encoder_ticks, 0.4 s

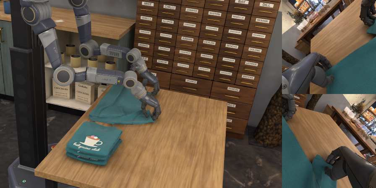R joints 7 33 -31 56 23 -48 -10, 609 -75 814, 1 1 -100, 90 44 1, 14, tips 15 35 122, 21 62 124, 4 66 124, -13 64 122, -28 66 109. L joints 19 15 -30 79 -1 -55 14, 547 169 815, 1 1 -100, -100 -1 -1, 24, tips 15 -28 124, 21 -66 125, 4 -67 125, -13 -63 122, -27 -65 109. Torso joints 663. Base. Camera 884 -1492 1642, -20 87 -44, 96 27 9
2129,2424,1698,2690,2304,1497,1933,14,15,35,122,21,62,124,4,66,124,-13,64,122,-28,66,109,2264,2224,1702,2944,2035,1420,2209,24,15,-28,124,21,-66,125,4,-67,125,-13,-63,122,-27,-65,109,663,0,0,2048

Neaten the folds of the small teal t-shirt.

2133,2412,1697,2694,2302,1504,1929,0,16,48,119,21,56,122,4,60,124,-13,60,122,-28,63,109,2267,2214,1702,2950,2031,1424,2207,0,17,-47,118,21,-55,122,4,-61,123,-13,-60,122,-27,-62,109,663,0,0,2048
